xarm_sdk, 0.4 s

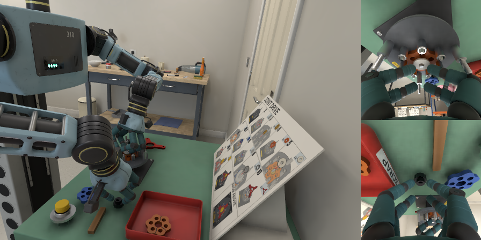R 424 -192 38, -4 47 -88, -100 -7 0, 22, tips 19 -19 131, 19 19 131, -19 19 131, -19 -19 131. L 357 -59 63, -15 -40 -90, 92 -38 1, 17, tips 19 17 109, 19 -16 109, -19 -13 108, -19 13 108. Base. Camera 647 -584 403, -20 92 -34, 97 24 9
right.set_servo_cartesian([424.3, -191.5, 37.5, 179.8, 28.2, -86.0])
right.set_gripper_position(164)
right.move_thumb(18.5, -19.1, 131.2)
right.move_index(18.6, 18.7, 130.8)
right.move_middle(-18.6, 19.2, 131.1)
right.move_ring(-18.6, -19.2, 131.1)
left.set_servo_cartesian([356.6, -58.5, 62.9, 179.2, 25.4, 67.2])
left.set_gripper_position(127)
left.move_thumb(18.5, 17.3, 109.5)
left.move_index(18.6, -15.6, 108.7)
left.move_middle(-18.6, -13.1, 108.1)
left.move_ring(-18.6, 12.9, 107.9)
base.move(0.0, 0.0, 0.0)

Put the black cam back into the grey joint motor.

right.set_servo_cartesian([425.0, -191.4, 36.6, 179.9, 28.2, -86.0])
right.set_gripper_position(127)
right.move_thumb(18.5, -14.1, 131.2)
right.move_index(18.6, 14.7, 130.8)
right.move_middle(-18.6, 14.2, 131.1)
right.move_ring(-18.6, -14.2, 131.1)
left.set_servo_cartesian([356.3, -58.8, 60.4, 179.2, 25.4, 67.2])
left.set_gripper_position(13)
left.move_thumb(18.5, 14.4, 107.7)
left.move_index(18.6, -12.1, 106.3)
left.move_middle(-18.6, -13.3, 108.3)
left.move_ring(-18.6, 13.0, 107.5)
base.move(0.0, -0.1, 0.0)
